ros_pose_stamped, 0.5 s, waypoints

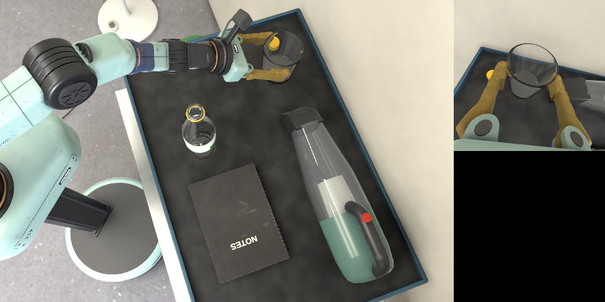R 368 481 1078, 64 62 -46, 69 -72 0, 73. Camera 449 81 1750, -11 25 -96, 90 43 1
pose: {position: {x: 0.3677, y: 0.4805, z: 1.0780}, orientation: {x: -0.793, y: -0.319, z: -0.482, w: 0.194}}
gripper: {position: 0.0732}

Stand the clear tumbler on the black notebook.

pose: {position: {x: 0.3516, y: 0.4657, z: 1.0706}, orientation: {x: -0.791, y: -0.318, z: -0.484, w: 0.194}}
gripper: {position: 0.0634}
